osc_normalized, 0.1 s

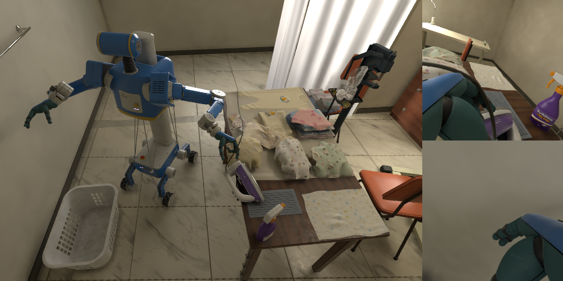R 547 -229 1023, 80 47 -37, 47 -88 -10, 96, tips 15 -12 123, 21 106 124, 4 106 125. L 318 716 934, 79 39 -48, 43 -90 -2, 34, tips 15 -13 125, 15 -80 126, 6 -44 74. Base. Camera 1040 904 1837, -64 -25 -73, -37 93 0

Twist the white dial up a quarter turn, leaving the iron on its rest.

[0.000, 0.000, 0.000, 0.000, 0.000, 0.000, -1.00, 0.000, 0.000, 0.000, 0.000, 0.000, 0.000, 0.000, 0.000, 0.000, 0.005, -0.025, 0.006, 0.000, 0.000, 0.000, 0.29, 0.000, 0.000, 0.000, 0.000, 0.000, 0.000, 0.000, 0.000, 0.000, 0.000, 0.000, 0.000]
